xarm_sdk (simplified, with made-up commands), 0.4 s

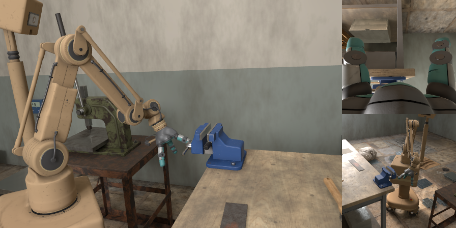R 529 72 890, 34 -34 -88, 93 28 24, 133, tips 0 -80 120, 70 40 120, -78 45 113. Camera 76 -1002 1361, 37 89 -25, 91 -40 -7
arm.set_servo_cartesian([528.8, 72.2, 890.1, 164.5, 24.0, 100.5])
arm.set_gripper_position(850)
arm.move_thumb(0.0, -80.5, 119.7)
arm.move_index(69.5, 40.1, 119.9)
arm.move_middle(-77.8, 44.9, 113.3)

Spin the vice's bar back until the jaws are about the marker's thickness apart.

arm.set_servo_cartesian([517.2, 80.5, 926.9, 164.6, 24.4, 101.5])
arm.move_thumb(0.0, -80.6, 119.8)
arm.move_index(69.3, 40.4, 120.1)
arm.move_middle(-83.1, 47.9, 107.8)
